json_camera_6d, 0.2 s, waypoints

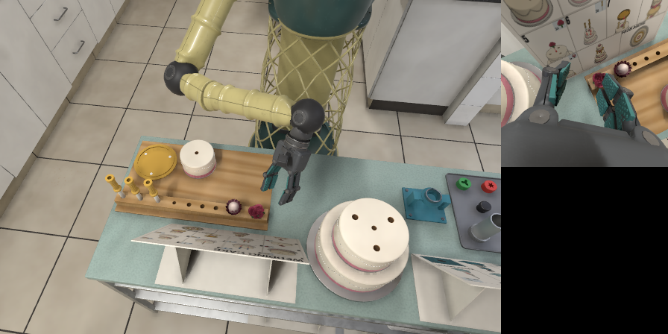R 77 68 898, -28 84 46, -67 -51 53, 58. Camera 991, -1 -54 -84
{"arm": {"position": [0.077, 0.068, 0.898], "rotation": [-0.686, 0.161, -0.709, -0.672, -0.513, 0.534], "gripper": 0.058}}

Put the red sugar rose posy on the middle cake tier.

{"arm": {"position": [0.015, 0.122, 0.970], "rotation": [-0.352, 0.584, -0.731, -0.930, -0.307, 0.202], "gripper": 0.058}}
